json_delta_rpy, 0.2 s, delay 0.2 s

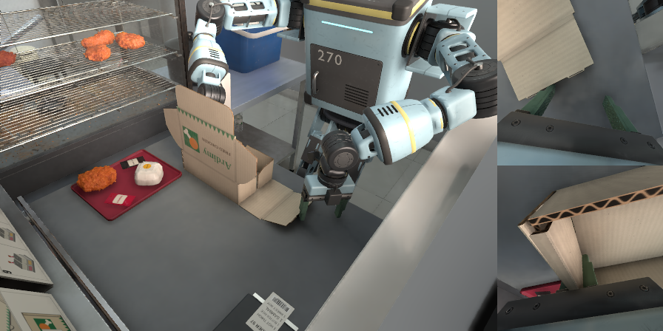R 591 -216 21, 37 -1 -93, 0 100 -1, 9. L 540 221 29, 1 -3 -100, -76 65 -3, 89. Base. Camera 1104 442 630, -60 -51 -61, -66 75 3

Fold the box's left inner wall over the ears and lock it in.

{"right": {"grip": 0.08}, "left": {"position": {"x": 1.2, "y": -11.3, "z": 14.3}, "rotation": {"roll": 3.1, "pitch": 0.0, "yaw": -1.1}, "grip": 0.82}}
